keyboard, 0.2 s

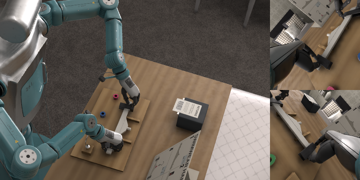R 4 1549 1053, 1 100 1, 100 -1 -1, 22, tips 15 21 124, 16 71 126, 7 45 63. L 76 1540 1295, 2 100 -2, -79 3 61, 1, tips 14 -34 122, 17 -55 121, 7 -44 66. Base. Camera 1584, 5 74 67, 100 -6 0

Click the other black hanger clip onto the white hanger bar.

R> x15 L> z14
